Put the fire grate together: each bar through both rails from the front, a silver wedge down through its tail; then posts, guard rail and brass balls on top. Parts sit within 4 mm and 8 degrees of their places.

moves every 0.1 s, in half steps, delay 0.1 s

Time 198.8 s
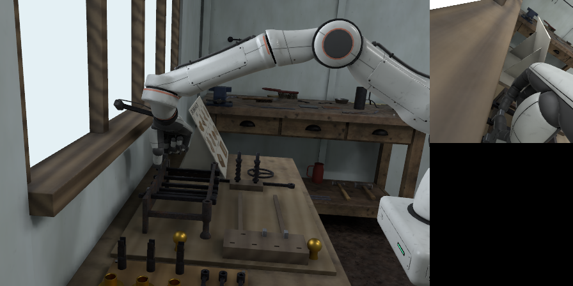C514 R465589524494599509515492599000t524551654i526580656m509564589r486561579l469559572e565495466

R502502502
R502502504
R502502504
R502504504
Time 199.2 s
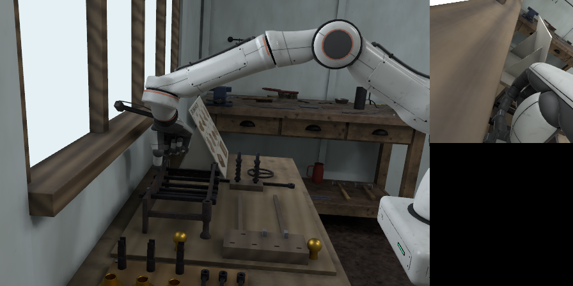C514 R465590525494599509515492599000t524551654i526581656m509564589r486561579l469559572e565495466

R502502504
hold
hold
hold
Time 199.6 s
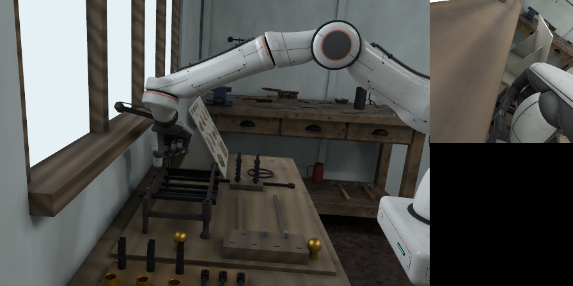C514 R465591525494599509515492599000t524551654i526580656m509564589r486561579l469559572e565496466

hold
R500500500
R496502498
R494506499
R494506499
R494504499
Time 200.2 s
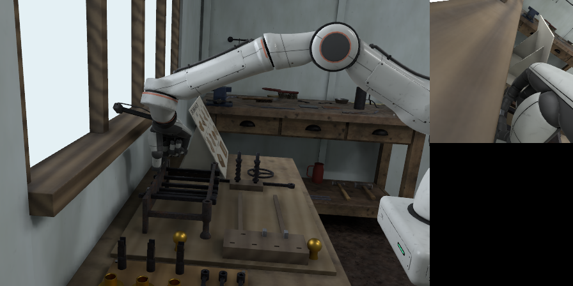C514 R464592525494599509515492599000t524551654i526581656m509564589r486561579l469559572e564497466

R494506499500498500500
R496508500t501507497i501493497
Rt501500500i500499500
Rt500499500i500501500
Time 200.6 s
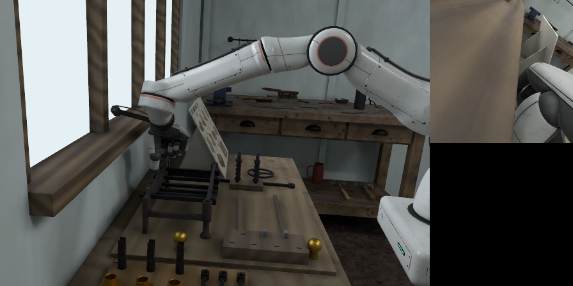C514 R463593525494599509514492599000t524551654i526581656m509564589r486561579l469559572e563499467

Rt500498500i500502500
Rt500498499i500502499
Rt500498499i500502499
Rt500496500i499505500m500498506r500497504l501498505
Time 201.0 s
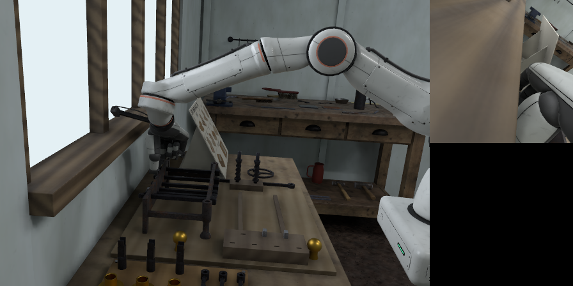C514 R463594525494599509514492599004t524548654i526583657m509564589r486561579l469559572e563499467

Rt500497501m500497510r500496505l500498505
Rm500498511r500498508l501498508
Ri500501500m499500509r500499505l501499506
Rm499502505l500500504
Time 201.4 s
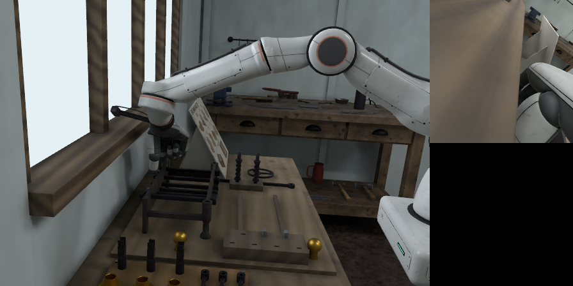C514 R463593525494599509514492599008t524545654i525588657m509561599r486558585l469557578e563499467

Rm500500503r500500503l500500502
Rm500500502r500500503l500500502
Rm500500502r500500503
Rr500500503l501499502
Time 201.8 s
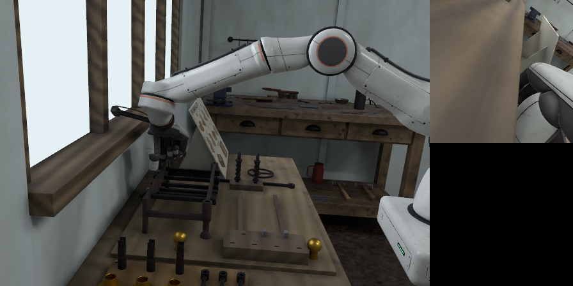C514 R463593525494599509514492599009t524545655i525589657m509561604r486557590l469556583e563499467

R502488500r500500503
R502472500
R506466497
R511474493
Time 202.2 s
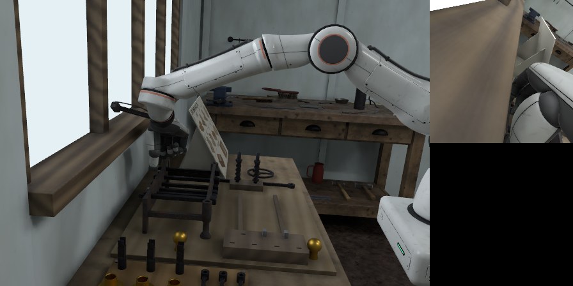C514 R463590525494599509514492599009t524545655i525589657m509562605r486557594l470555585e564498466

R522484482500502500500
R539488466
R555494448
R568496437500502500500
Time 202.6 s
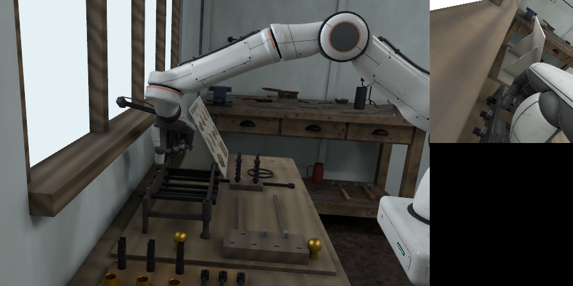C514 R469587519493599509515492599009t524545655i525589657m509562605r486557594l470555585e568491464

R576500434
R577502430500502498500
R575504432500504498500
R577506430
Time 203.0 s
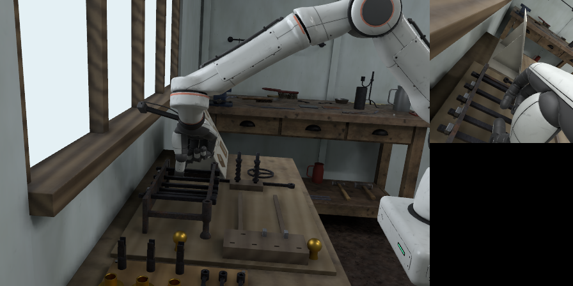C514 R485587505493599510516491598009t524545655i525589657m509562605r486557594l470555585e578478458

R579506429
R577506430500502498500
R577508430500504498500
R577512430
